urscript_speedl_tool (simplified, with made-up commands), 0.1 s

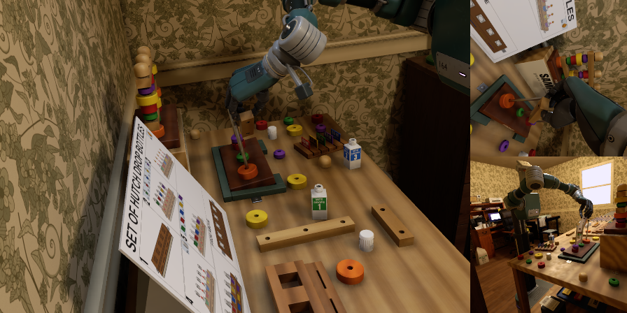R -10 373 942, -10 83 55, -99 -1 -16, 18, tips 14 30 124, 21 69 126, 4 57 123, -12 58 122, -28 60 109. Base. Camera 572, -5 45 89, 100 10 0

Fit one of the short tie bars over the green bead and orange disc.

speedl(in_tool([-0.001, -0.048, 0.008, 0.00, 0.00, 0.00]), a=5)
rq_move(248)
set_thumb([0.000, 0.000, 0.000])
set_index([0.000, 0.000, 0.000])
set_middle([0.000, 0.000, 0.000])
set_ring([0.000, 0.000, 0.000])
set_little([0.000, 0.000, 0.000])
set_base([0.000, 0.000, 0.00])
